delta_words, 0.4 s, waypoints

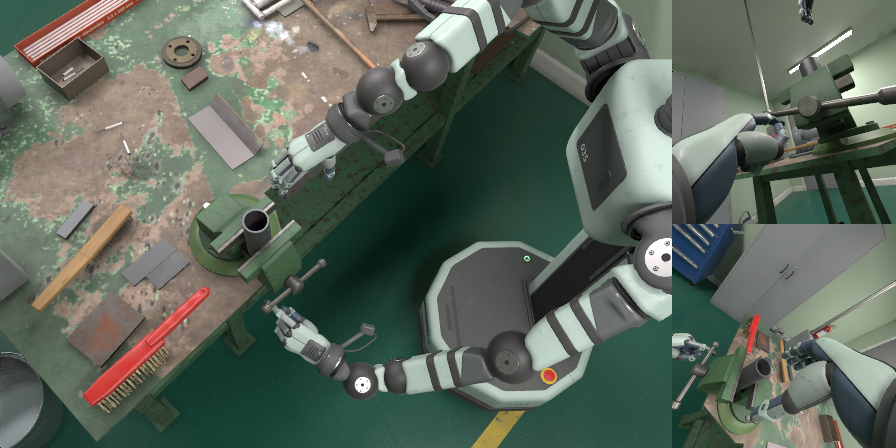R -12 856 493, -15 99 -7, -89 -17 -41, 75, tips 12 -4 105, 17 83 106, 3 83 105, -11 83 102. L -53 1134 362, -60 34 73, 58 81 9, 0, tips 28 -66 79, 24 -93 101, 4 -34 53, -8 -32 49. Camera 2002, 4 90 44, 100 -5 0

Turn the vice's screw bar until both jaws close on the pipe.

R right 0 close 1t500500500i500500500m500500500r500500500 L right 2 down 6 near 2 tipaway 0t500500500i501498499m500500500r500500500
